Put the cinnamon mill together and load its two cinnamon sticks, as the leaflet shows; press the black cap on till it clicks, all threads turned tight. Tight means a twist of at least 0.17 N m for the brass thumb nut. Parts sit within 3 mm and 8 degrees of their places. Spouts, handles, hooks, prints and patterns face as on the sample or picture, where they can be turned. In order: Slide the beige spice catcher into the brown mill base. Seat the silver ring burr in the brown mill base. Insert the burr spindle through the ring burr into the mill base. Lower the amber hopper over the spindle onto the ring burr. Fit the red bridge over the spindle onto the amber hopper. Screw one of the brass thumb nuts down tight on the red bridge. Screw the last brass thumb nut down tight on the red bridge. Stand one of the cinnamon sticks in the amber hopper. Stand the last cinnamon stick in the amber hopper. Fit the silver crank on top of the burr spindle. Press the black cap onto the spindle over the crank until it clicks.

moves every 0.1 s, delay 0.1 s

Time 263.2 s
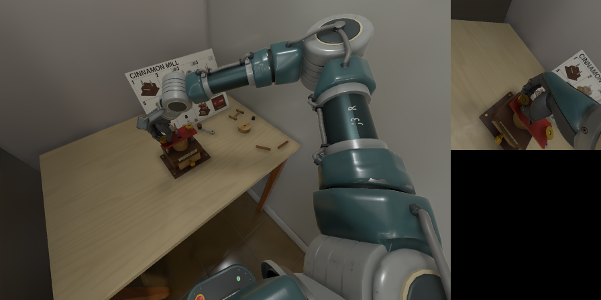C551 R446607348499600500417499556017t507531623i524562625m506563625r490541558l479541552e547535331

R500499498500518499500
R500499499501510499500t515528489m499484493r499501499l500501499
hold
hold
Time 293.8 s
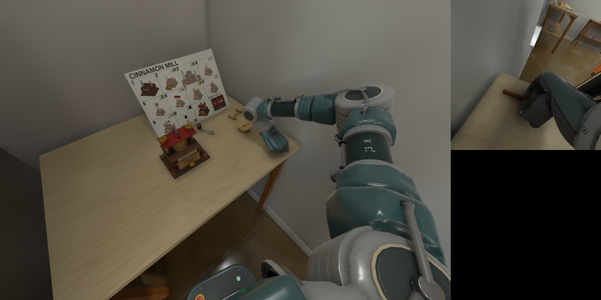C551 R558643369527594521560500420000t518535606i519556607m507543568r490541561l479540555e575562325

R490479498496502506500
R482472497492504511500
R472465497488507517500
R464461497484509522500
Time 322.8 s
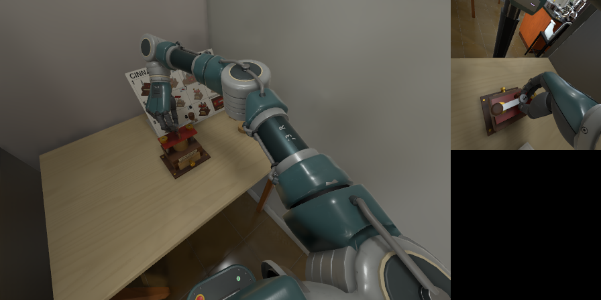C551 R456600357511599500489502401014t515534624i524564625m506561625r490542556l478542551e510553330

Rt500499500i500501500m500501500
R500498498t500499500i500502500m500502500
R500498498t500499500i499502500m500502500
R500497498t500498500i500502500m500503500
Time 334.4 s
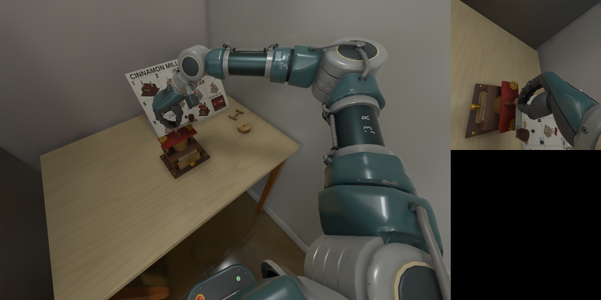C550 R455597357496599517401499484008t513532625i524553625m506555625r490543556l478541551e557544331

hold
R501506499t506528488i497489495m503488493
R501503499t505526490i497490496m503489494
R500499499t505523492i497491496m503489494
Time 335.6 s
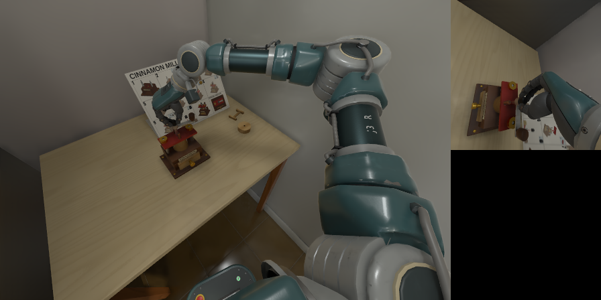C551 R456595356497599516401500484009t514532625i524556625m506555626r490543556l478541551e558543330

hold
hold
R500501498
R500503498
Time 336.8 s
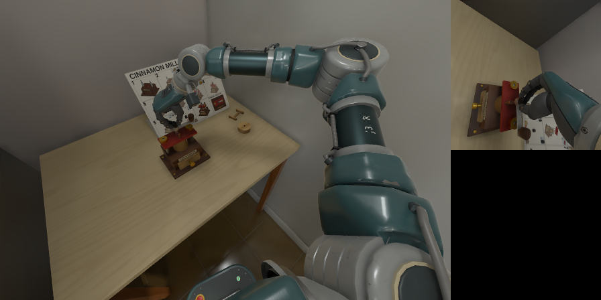C551 R456596356497599516401500484009t513532624i524555625m507555625r490543556l478541551e558543330

Rt501508498i499496499m500495498
Rt501500500i501500500m501500500
R499498498t500499500i501501500m501501500
Rt500499500i500502500m500502500
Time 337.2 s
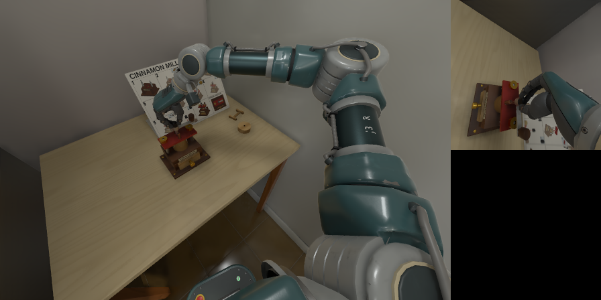C551 R456596356497599516401500484011t513530625i524556625m507556626r490543556l478541551e558543330

R499497498t500499499i500502499m500502499
Rt500497499i500503499m500503499
R500497498t501492499i500510500m500511500r500500503l501498502
R500496498t502489500i500515501m500516500r500498506l500498505
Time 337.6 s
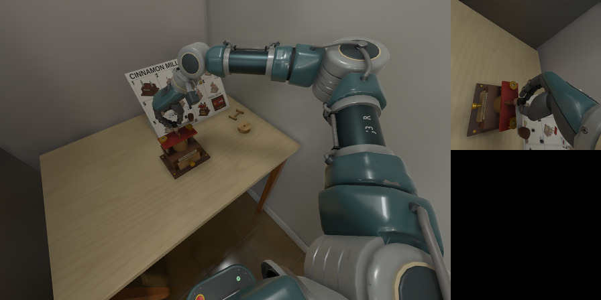C551 R456595356497599516401500484018t513527624i525559625m507560625r490543556l478541551e558543330

R501490495t502489500i499515500m500515500r500499504l500498505
R503481490t501495500i499510500r500498505e505490496
R505471482r500499504e510484493
R508465475r500498503l501500502e513482491
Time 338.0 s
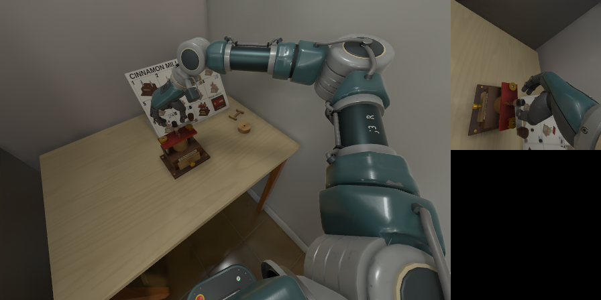C551 R457590354497599516401500484045t515516624i524576625m507576625r490541563l478539556e560539329

R509465471r500500502
R509469471r500500502
R507476476l500500502
R505484483
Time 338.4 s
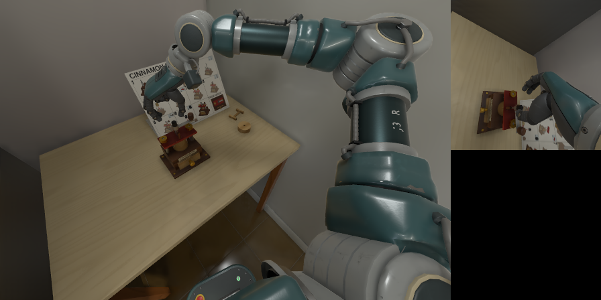C551 R460578344497599516401500484046t515516624i524577625m507577625r490540565l479539558e564534326

R503492490
R501497495500500500500
hold
hold
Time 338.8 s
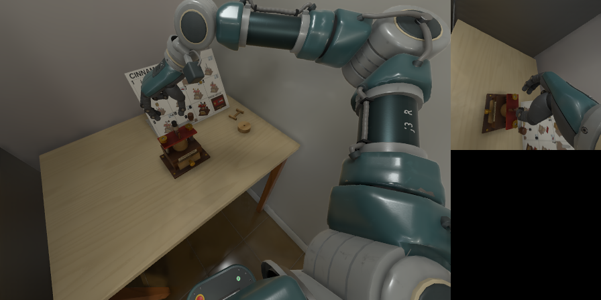C551 R462573340497599516401500484046t515516624i524577625m507577625r490540566l479539560e566532325

R499499499t500503500i500497500m499497500
R499498499t501506500r500500499
R499497498t502520496i499491498m499490497r500500497l500501498
Rt500502500i500499500m500498500r499500500l500501500
R499498498t499495501m500502501r500500501l500500501
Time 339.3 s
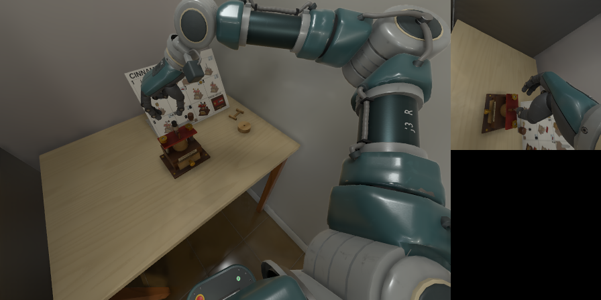C551 R462573340497599516401500484032t516525623i523572625m506572625r490540565l479539559e566532325

R499498499t499491502
hold
R500498501500501500500
R501499506499503500500
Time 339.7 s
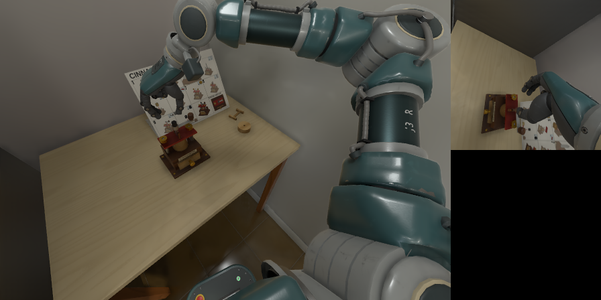C551 R462572340497599516401500484038t515521624i523573625m506574625r490540566l479539560e566532325

R503502514498505500500
R506510524496507499500e501506502
R508519533495509499500e501509503
R509528539494511500500e499514505
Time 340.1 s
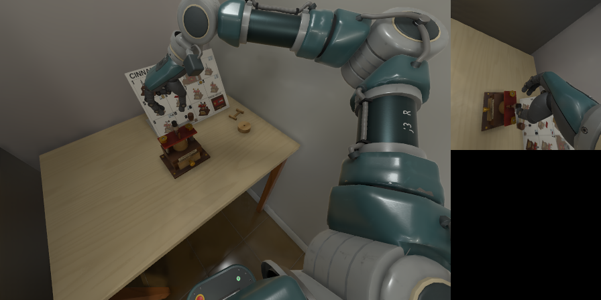C551 R464575348499599512400500492038t515520624i524573625m506574625r490540566l479539560e566534325

R509533542494512500500
R509531538494512500500
R508526531495510501500
R505517520497506501500
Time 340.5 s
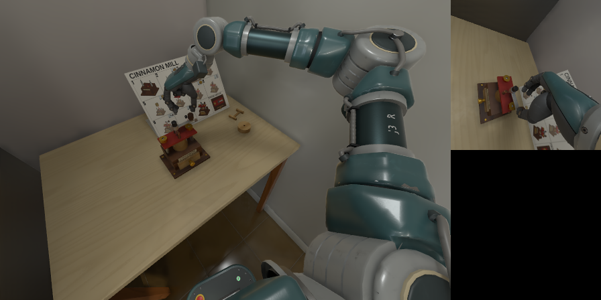C551 R467587364500600503400500508038t515520624i524573625m506574625r490540566l479539560e565541327

R503509512499504500500
R500504505500502500500
R499502502
hold
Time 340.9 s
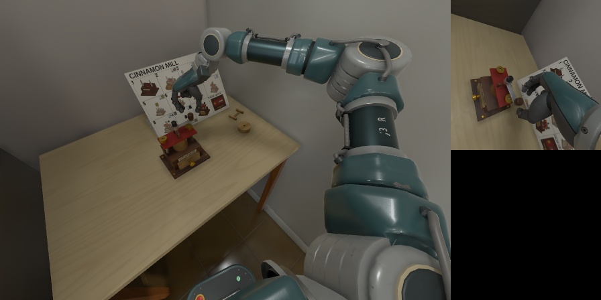C551 R469591369499600501401499513038t515520624i524573625m506574625r490540566l479539560e564542328

hold
hold
R500502498t500506500i500496500m500495500
R500505499
R500510499t500506500i500495500m500495500
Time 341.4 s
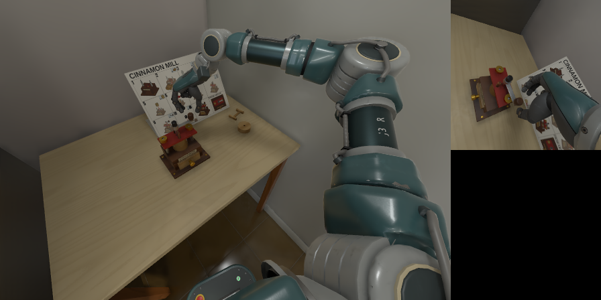C551 R468592369499600501401499513036t515522625i524572625m506572626r490540566l479539560e564543328

R499512499t500505500i500495500m500495500
R499511498t500504500i500495500m500495500
R499507498t500504500i500495500m500495500e498500501
R500503498t500504500i500495500m500495500
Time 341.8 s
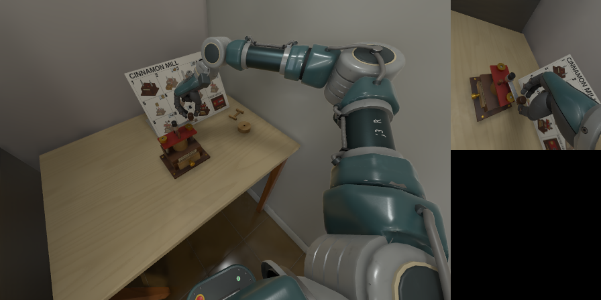C551 R468597369499600501401499513021t515529625i524565625m506565626r490540566l479539560e564545329

Rt500505500i500495500m500495500
Rt500500499i500495500m500494500
R499500499t500504499i500499500m500498499
Rt500509498i499498499m500498498r500500498l500500498
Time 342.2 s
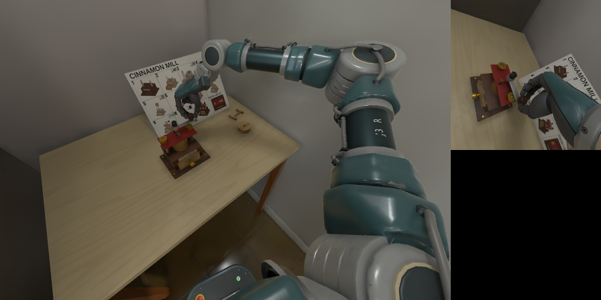C551 R468597369499600501401499513015t515531625i524561626m506560626r490540566l479539560e564544329

Rt501514496i499496498m500497497r500500497l501500497
Rm500495497
Ri499493498m500494498r500500497l501501497
R500499498r500500497
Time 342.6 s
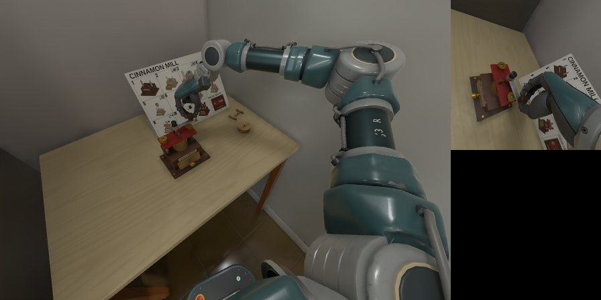C551 R468597369499600501401499513013t515533624i524562625m506561625r491540563l479539557e564544329

R501499497l500500498
R502499496r499500497l500500498
R502499495
R502500496r500501497l500501498
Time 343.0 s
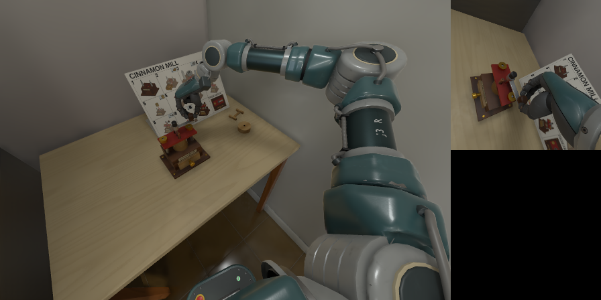C551 R469597369499600501401499513013t515533624i524561625m506560625r490540560l479540554e565544328

hold
hold
Rr500501499l500501498
hold
hold
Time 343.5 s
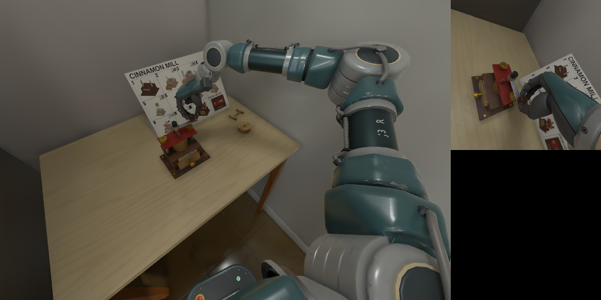C551 R470597368499600501401499513013t516533624i524561625m506560625r490542557l478542551e566544328

Rr499501499
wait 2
Rt500506499i499497499m500497499
R499499499t500501500i500499500m500499500
R500498499t500499500i500501500m500501500
R500498498t500499500i500502500m500502500
R500497498t500498500i500502500m500503500
Rt500498500i500503500m500503500
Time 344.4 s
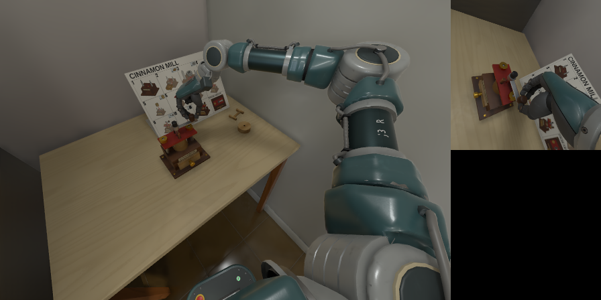C551 R470597368499600501401499513017t516531625i524563626m506561626r490543556l478542551e566544328

R499496499t500492500i500508500m500509500r500500503l500499503
R499494497t500487500i500512500m500513500r500499504
R501486492m500511500r501497505l501498506
R503478486r500498505l500499504
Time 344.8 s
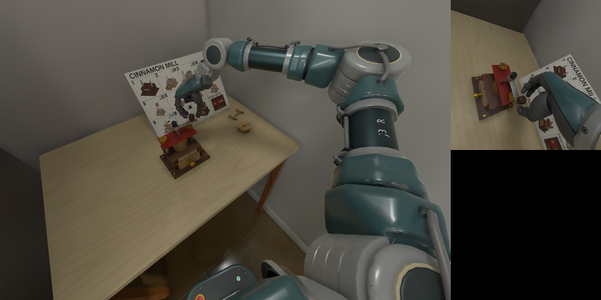C551 R470595368499600501401499513038t515520625i524574626m506573626r490542559l478541554e566543328

R505468479r500499505l500500503
R505464472r500501503l500500502
R506466469r500500502e514484489
R506471471l501500501e512485490
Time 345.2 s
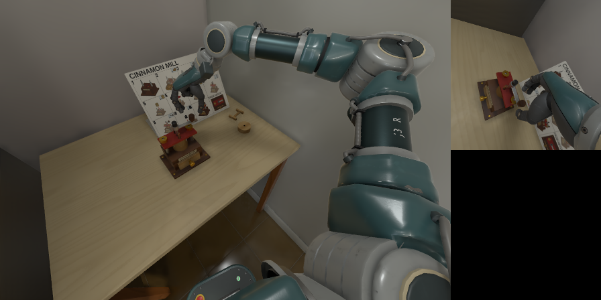C551 R472583359499600501401499513045t515517625i524576626m506577626r490540565l478540558e571537324

R504479478r500500501l501500501
R502487486
R501495493
hold
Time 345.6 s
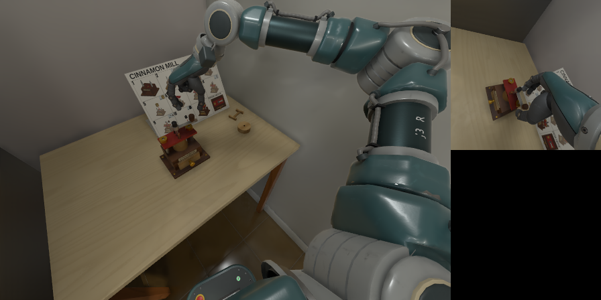C551 R474575352499600501401499513045t515516625i524576626m506577626r490540566l479540559e574535322

hold
R499499498
hold
hold
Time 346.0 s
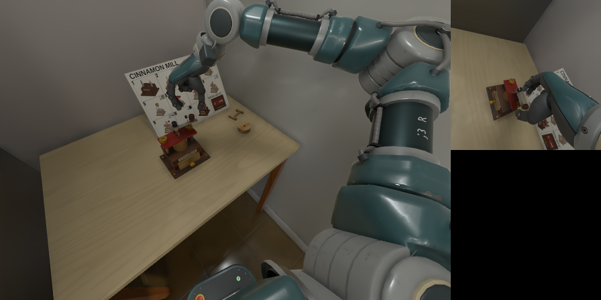C551 R474575351499600501401499513045t515516625i524576626m506577626r490540566l479540559e574535322

hold
hold
hold
hold
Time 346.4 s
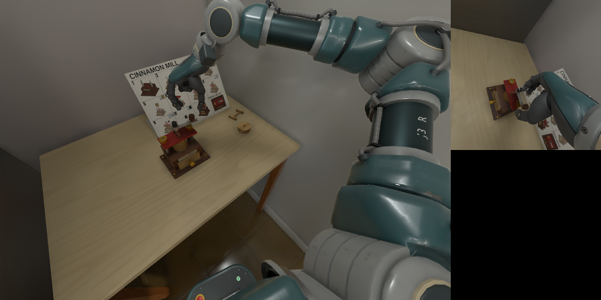C551 R474575351499600501401499513045t515516625i524576626m506577626r490540566l479540559e574535322

done
